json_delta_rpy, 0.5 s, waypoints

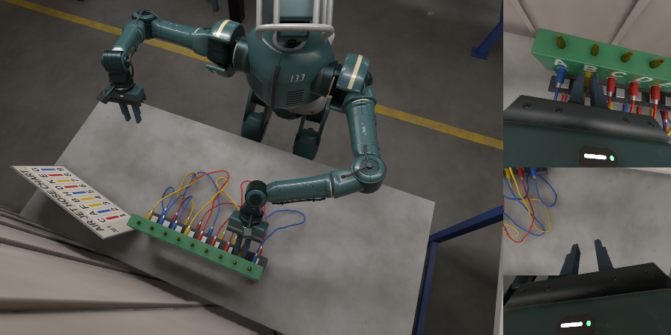R 358 -432 1035, 32 6 -94, 17 -99 0, 28. L 627 74 959, 69 1 -72, -1 -100 -2, 13. Base. Camera 743 190 1935, -36 -18 -91, -37 93 -3

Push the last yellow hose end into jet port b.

{"right": {"position": {"x": 2.6, "y": -0.4, "z": -2.0}, "rotation": {"roll": 0.0, "pitch": 0.2, "yaw": 0.0}}, "left": {"position": {"x": 2.3, "y": 0.0, "z": -1.7}, "rotation": {"roll": 0.0, "pitch": 0.2, "yaw": -0.4}, "grip": 0.00}, "base": {"forward": 0.8, "left": -0.1, "turn_left": 0.0}}
